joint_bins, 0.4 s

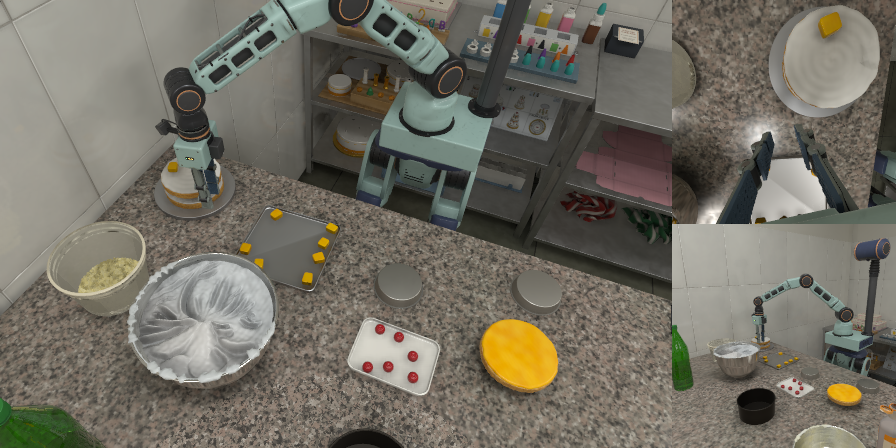R joints 39 44 -4 73 3 63 33, 479 -399 979, -1 0 -100, -97 -24 1, 36. Torso joints 382. Base. Camera 1096 137 1784, -61 -22 -76, -37 93 3

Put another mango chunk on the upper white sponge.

96 124 125 152 131 109 173 67 128 128 128 128
